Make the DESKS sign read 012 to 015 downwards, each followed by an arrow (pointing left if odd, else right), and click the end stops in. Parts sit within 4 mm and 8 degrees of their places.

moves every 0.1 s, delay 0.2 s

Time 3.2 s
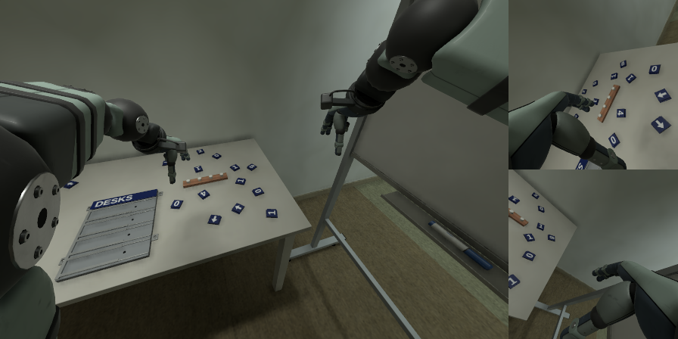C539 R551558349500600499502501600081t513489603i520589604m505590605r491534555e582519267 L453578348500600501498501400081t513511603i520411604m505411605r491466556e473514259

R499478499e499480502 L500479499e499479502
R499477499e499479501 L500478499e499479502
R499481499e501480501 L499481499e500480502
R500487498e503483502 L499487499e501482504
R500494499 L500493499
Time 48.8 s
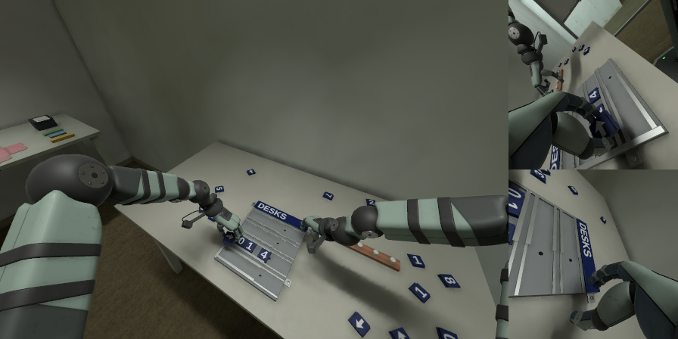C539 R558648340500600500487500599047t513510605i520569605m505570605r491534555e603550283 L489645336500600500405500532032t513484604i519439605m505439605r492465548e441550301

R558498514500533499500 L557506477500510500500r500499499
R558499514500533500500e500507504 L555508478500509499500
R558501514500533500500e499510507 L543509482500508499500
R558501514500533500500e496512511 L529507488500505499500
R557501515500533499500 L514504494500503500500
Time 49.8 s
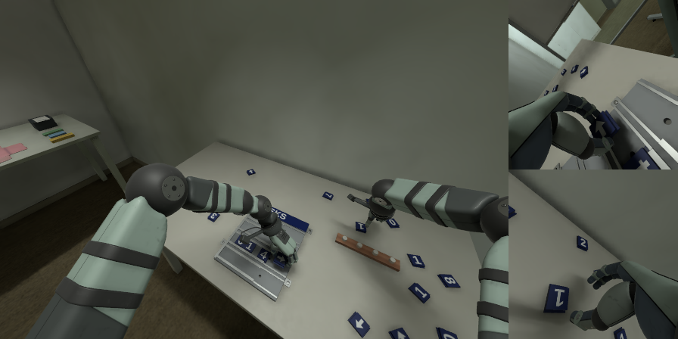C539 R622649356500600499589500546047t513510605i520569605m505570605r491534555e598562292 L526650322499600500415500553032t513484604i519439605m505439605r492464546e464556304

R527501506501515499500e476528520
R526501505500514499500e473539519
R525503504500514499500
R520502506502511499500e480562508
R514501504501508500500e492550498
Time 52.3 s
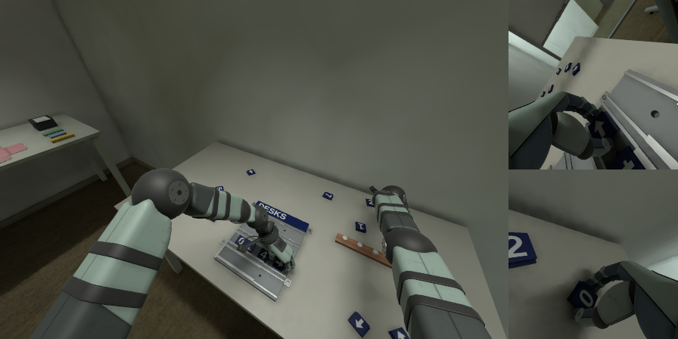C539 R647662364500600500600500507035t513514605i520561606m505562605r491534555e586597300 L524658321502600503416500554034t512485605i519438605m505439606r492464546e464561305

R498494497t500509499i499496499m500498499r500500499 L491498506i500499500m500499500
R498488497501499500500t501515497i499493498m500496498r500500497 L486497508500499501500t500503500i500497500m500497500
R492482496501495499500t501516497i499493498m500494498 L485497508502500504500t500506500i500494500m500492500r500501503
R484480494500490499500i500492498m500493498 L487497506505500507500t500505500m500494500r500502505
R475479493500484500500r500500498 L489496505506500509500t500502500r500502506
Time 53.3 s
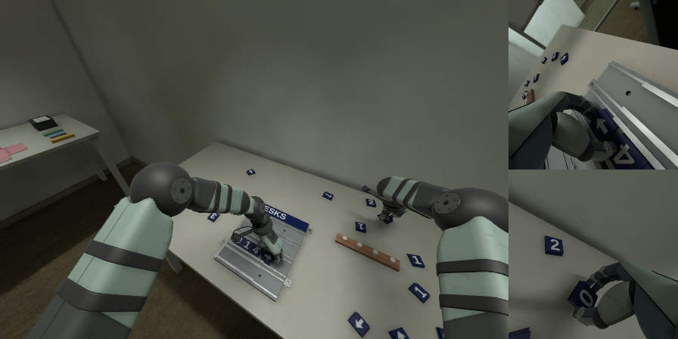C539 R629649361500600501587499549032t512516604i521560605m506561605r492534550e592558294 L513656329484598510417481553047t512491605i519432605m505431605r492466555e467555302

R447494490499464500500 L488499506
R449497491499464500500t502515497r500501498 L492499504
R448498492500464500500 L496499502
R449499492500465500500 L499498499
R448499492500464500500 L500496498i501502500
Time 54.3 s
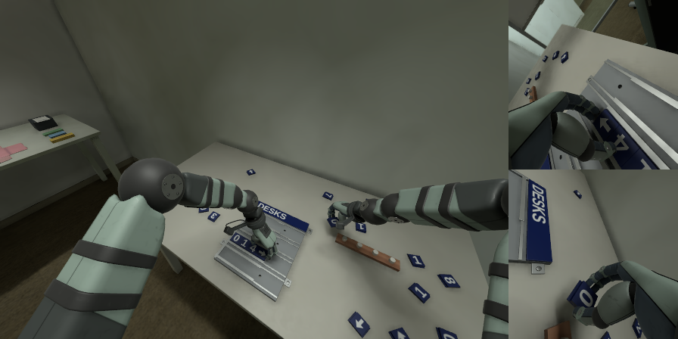C539 R574647353500600501473500596032t513516605i521560605m506561605r491536547e592543285 L508652332487599508415485550047t512491605i520431605m505431606r492466555e461553303

R448505492500464500500 L468490523496469489500
R451506493500466500500 L465492526498465494500
R457506493500470500500 L466493526499464498500e463499494
R469506494500478500500 L466494527500463500500e468498493
R481504496500486500500 L466495527501463501500e474498493
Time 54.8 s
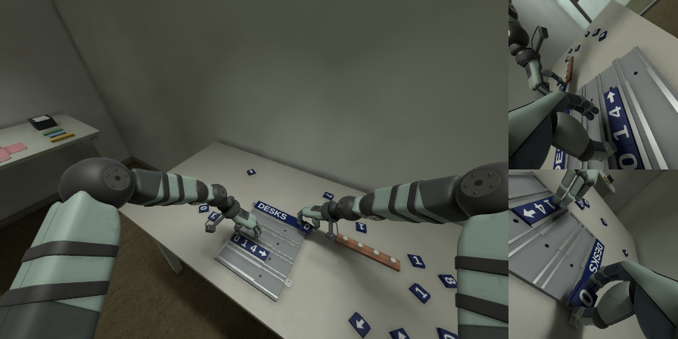C539 R549650349500600500422500562032t513516605i521560605m506561605r491536547e585547292 L494647344500600500400500498047t512491605i520431605m505431606r492466555e438553302

R492502498 L465497527501463501500e480498494
L466498526500464500500
R500499499500500501500 L466499527500464500500
L466501527500463501500
L466502527501463501500
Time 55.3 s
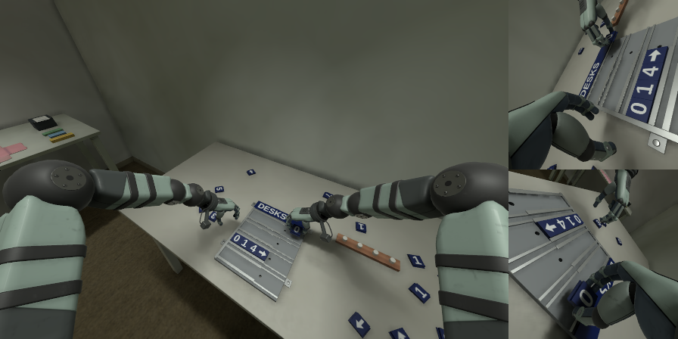C539 R543651348500600500414500551032t513516605i521560605m506561605r491536547e582549295 L475646359500600500424500435047t512491605i520431605m505431606r492466555e427552298

L466503527501463500500
L466504527500464500500
L466505527500464500500
L468507526500465501500
L471508523500468501500
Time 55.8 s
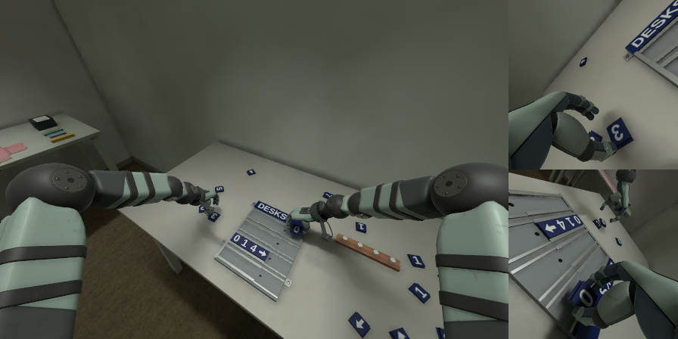C539 R543651348499600500414499551032t513516605i521560605m506561605r491536547e582549295 L456649374500600500482500402047t512491605i520431605m505431606r492466555e428554300

L479506516500476500500
L487505509501485500500
L494502503
hold
L500499499500500500500
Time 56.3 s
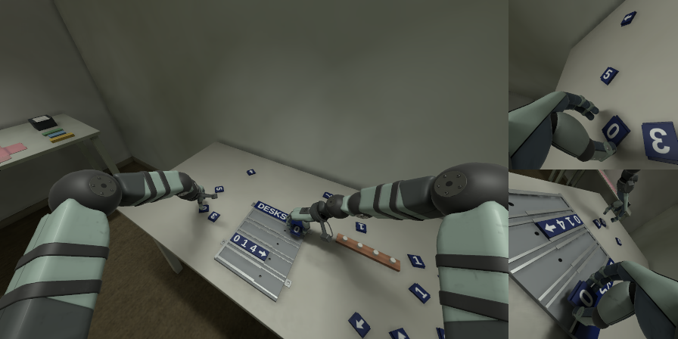C539 R543651348499600500414499552032t513516605i521560605m506561605r491536547e582549294 L446652381500600500519500402047t512491605i520431605m505431606r492466555e433560303

hold
hold
R499506499503501498500
R498512498505501496500
R498514497505501496500e498509505
R499512498505501497500e500509504
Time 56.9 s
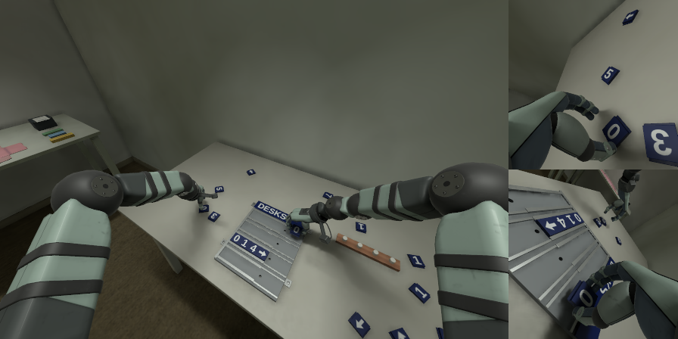C539 R543654348502600503415500552032t513516605i521560605m506561605r491536547e581550295 L446652382500600500519500402047t512491605i520431605m505431606r492466555e433560304

R500509499e499508504
R500507499e498507504
R498504498e498505503
R497502496e498503502
R497501496499500501500
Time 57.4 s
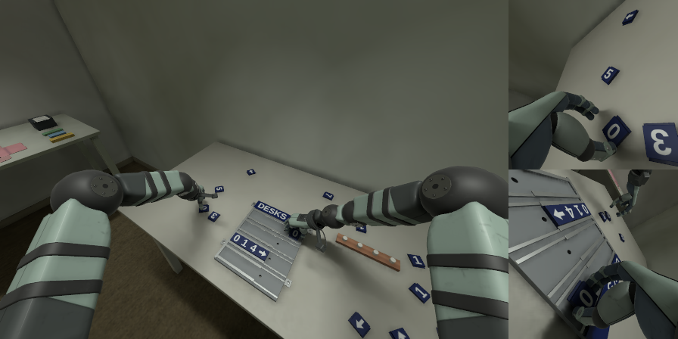C539 R543659348505600508415500553032t513516605i521560605m506561605r491536547e581552297 L446652382500600500519500402047t512491605i520431605m505431606r492466555e433560304

R498501497497500502500t502512498i499494499m499495499
R497500498496500503500t501504500i500498500m500498500
R497500499495500503500t501500500i500501500m501500500
R497499501496499502500t501500500m501501500
R496499502498499502500t501500500i500501500
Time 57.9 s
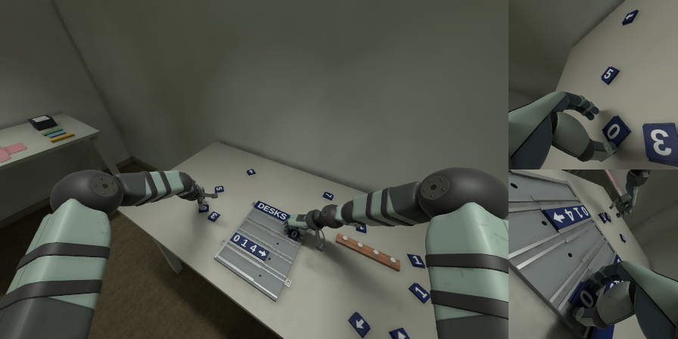C539 R541659347502600503415500553034t512514605i520561605m505561605r491536547e581553297 L446652382500600500519500402047t512491605i520431605m505431606r492466555e433560304

R492498505499500501500t501500500i500501500m500501500
R489497508t501497500i500503500m500503500
R486498510t500494500i500507500m500507500r500499502
R484499510t500495500r500499504
R482499510t500498500m499504500r500499504
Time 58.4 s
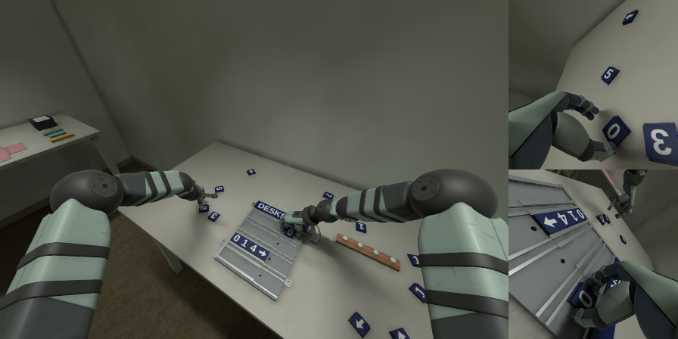C539 R537658351500600500415500553041t513511605i520565605m506565605r491535547e578555299 L446652382500600500519500402047t512491605i520431605m505431606r492466555e433560304

R483499510r500499505
R486499508r500499504
R491499505r500500503
R495494502r500500502
R500488499
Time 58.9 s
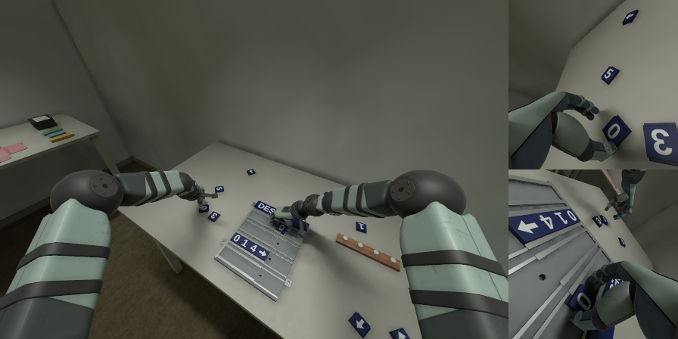C539 R529658356500600500415500553047t513509605i520569605m505569605r492534554e572558301 L446652382500600500519500402047t512491605i520431605m505431606r492466555e433560303

R509483496500499500500
R520483493500498500500
R537484489500497500500
R552487484500495500500
R560491482500494501500
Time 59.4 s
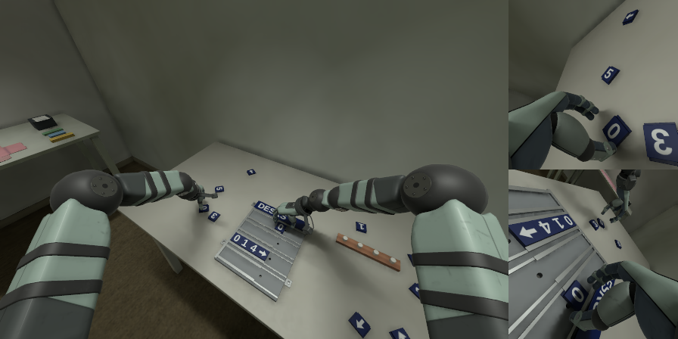C539 R537651354500600500414500551047t513509605i520569605m505569605r492534555e578551297 L446652382500600500519500402047t512491605i520431605m505431606r492466555e434560304

R562493481500494501500
R563494481500494500500
R562496481500494499500
R563497482500494499500
R563498482500494500500
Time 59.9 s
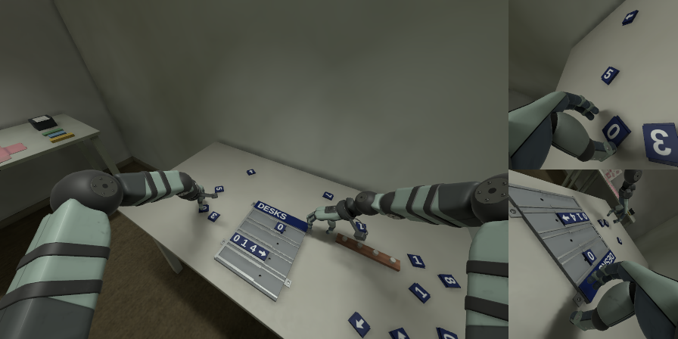C539 R570647345500600500409500541047t513509605i520569605m505569605r492534555e595549287 L446652382500600500519500402047t512491605i520431605m505431606r492466555e433560304

R562499482500494500500
R563501481500494500500
R562502481500494500500
R563503481500495499500
R562504481500494499500
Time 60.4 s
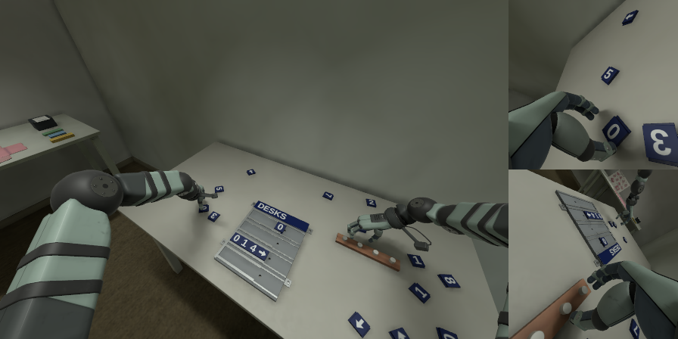C539 R604647335499600501405499530047t513509605i520569605m505569605r492534555e610556279 L446652382500600500519500402047t512491605i520431605m505431606r492466555e433560304

R561506482500494500500
R560507483500494500500
R557507483500495499500e512549491
R543506486500497499500e504537498
R526504491500498499500
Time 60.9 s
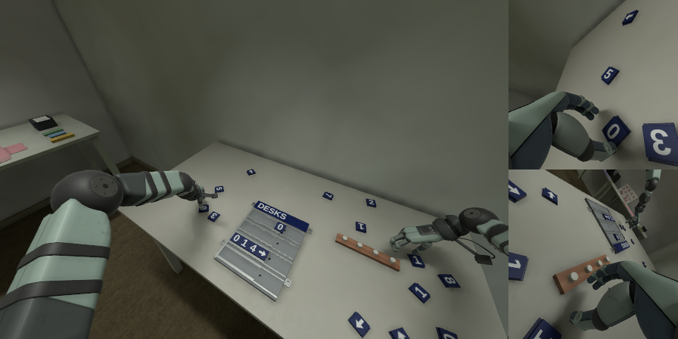C539 R636651326499600500402499520047t513509605i520569605m505569605r492534555e620578272 L446651382500600500519500402047t512491605i520431605m505431606r492466555e432560304

R510501496
R501499498
hold
hold
hold
hold
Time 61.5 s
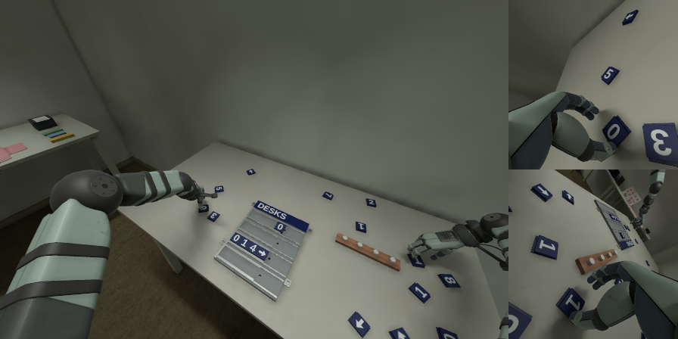C539 R644652324500600500402500518047t513509605i520569605m505569605r492534555e620585272 L446651382500600500519500402047t512491605i520431605m505431606r492466555e433560304

R496498499
R495498498
R496498498
hold
hold
R501506500500499500500
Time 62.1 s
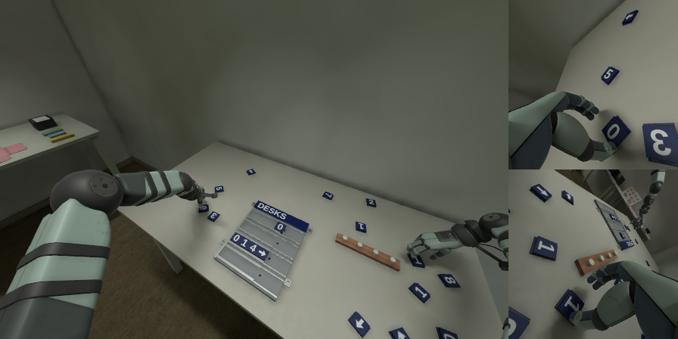C539 R643652324500600500402500518047t513509605i520569605m505569605r492534555e620583272 L446651382500600500519500402047t512491605i520431605m505431606r492466555e433560304

R503514502
R502518501
R500517500
R498512498
R496508496t500501500i499498500m500498500e496504505 L499499498
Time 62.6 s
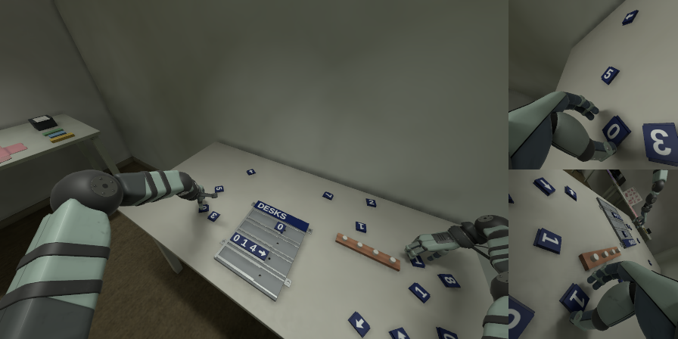C539 R645658325500600500402499518047t513509605i520569605m505569605r492534555e616595276 L446651382500600500519500402047t512491605i520431605m505431606r492466555e433560304

Rt500505500i499495500m500495500e499497502 Le499504501
R497501497m500495500
Ri500495500m500495500
Ri500495500m500495500
Rt500505500i500495500m500495500
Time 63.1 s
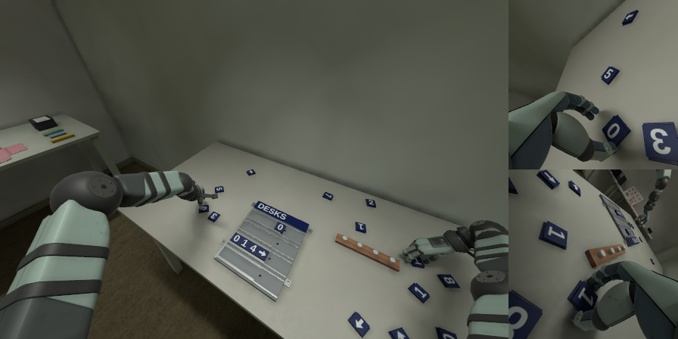C539 R645662325500600501402500518042t512510605i520564605m505565605r492534555e616596277 L446652382500600500519500402047t512491605i520431605m505431606r492466555e432561304

Ri500495500m500495500
Rt500505500i500495500m500495500
Rt500502500i500495500m500495500
Ri500499500m500499500
Rt501508499i500498499m500498499r500500499
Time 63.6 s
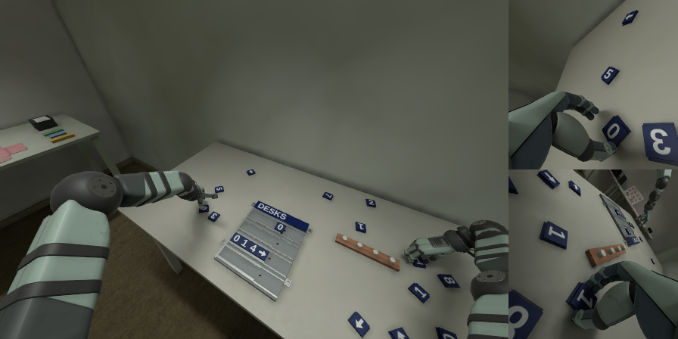C539 R645662325500600500402500518035t512511605i520558606m505558606r492534555e615596277 L446652382500600500519500402047t512491605i520431605m505431606r492466555e432561304

Rt501515498i500496499m500496498r500500498
Rt501518497i499494498m500494497r500500497
Rm500494498
Rt501517497i499493498m500493498r500500498
Rr500500498
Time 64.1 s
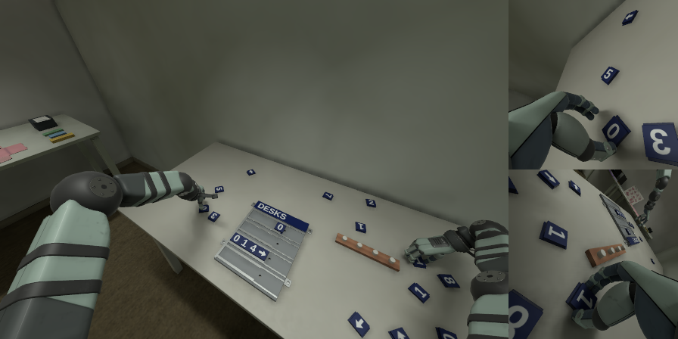C539 R645662325500600500402500518032t512512605i520557605m505558605r492534553e615596277 L446652382500600500519500402047t512491605i520431605m505431606r492466555e432561304

R497500498r500500498
hold
R498498499r500500498
R498493500
R497488500
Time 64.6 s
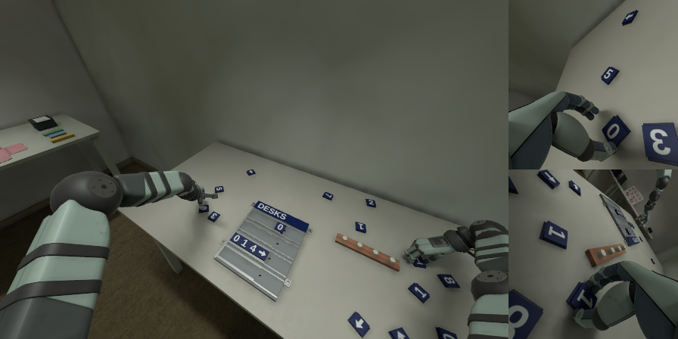C539 R645662325500600500402500518032t512513604i520557605m505558605r492534550e615596277 L446652382500600500519500402047t512491605i520431605m505431606r492466555e432561304

R491483501r500501498
R482481501500502500500
R469480503500503500500
R457480506500504500500
R449480510500505500500r500501499
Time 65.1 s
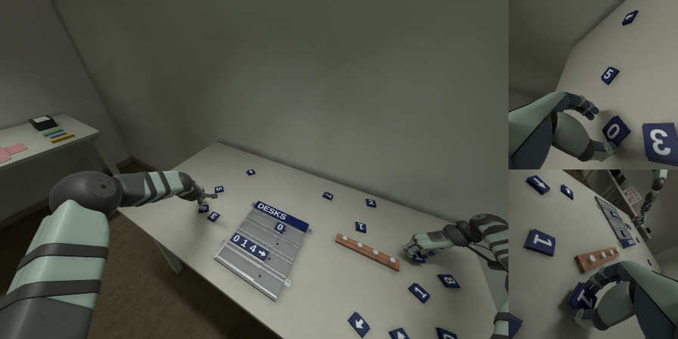C539 R638654327500600500402500520032t512513604i520557605m505558605r492535547e619578273 L446652382500600500519500402047t512491605i520431605m505431606r492466555e432561304

R442480511500506501500e489459500
R436483512500506501500e486464504
R434489512500507501500e486472506
R435494513500507500500e486481508
R436497513500506500500
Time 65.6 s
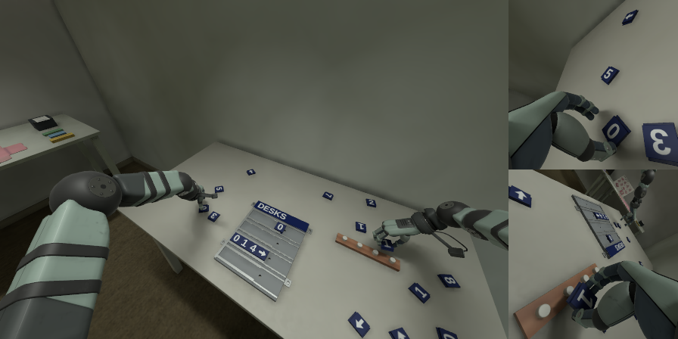C539 R608646333500600500405500531032t512513604i520557605m505558605r492536546e615556272 L446652382500600500519500402047t512491605i520431605m505431606r492466555e432561304

R436499514500506500500
R435500514500506501500
R435502513500507501500
R436504513501507500500
R437505513501506500500
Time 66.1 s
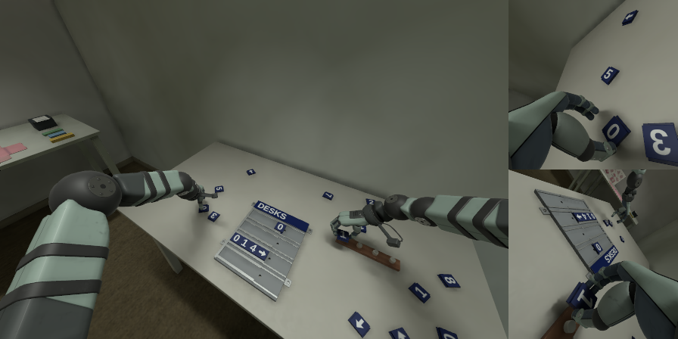C539 R574646341500600499409500542032t512513604i520557605m505558605r492536546e605550280 L446651382500600500519500402047t512491605i520431605m505431606r492466555e432561304

R439507513500506500500
R447508511500506500500
R462507508e482509517
R478505504501502501500e490509511
R491502501e495505505
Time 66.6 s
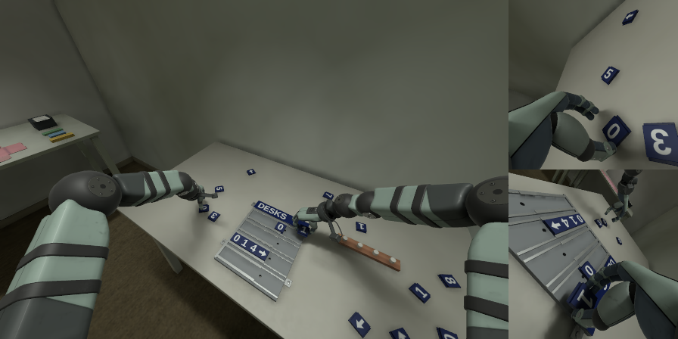C539 R545650347501600500414501551032t512513604i520557605m505558605r492536546e592552291 L446652381500600500519500402047t512491605i520431605m505431606r492466555e433561303

Re498503502
R500499499500500500500
hold
R500501499501500499500 L500502499
R499507499504501497500 L500509500500499500500
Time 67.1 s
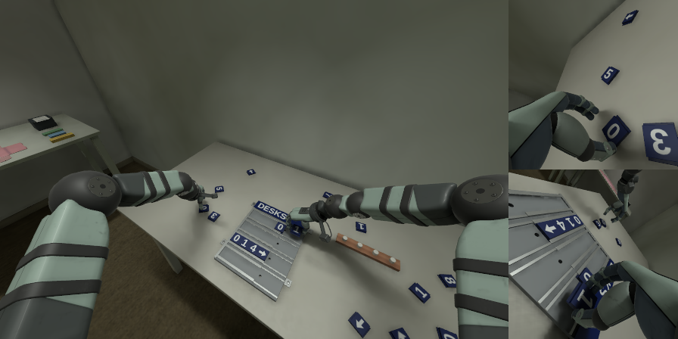C539 R543651348500600500414500552032t512513604i520557605m505558605r492536546e590553293 L446652382500600500519500402047t512491605i520431605m505431606r492466555e432561304

R497512499507502496500 L500515500
R497514500507502496500 L500518499500499500500
R499512499505501497500 L500516499
R500509499503501498500 L500511499
R499506498 L500506498t500497500i500503500m500503500
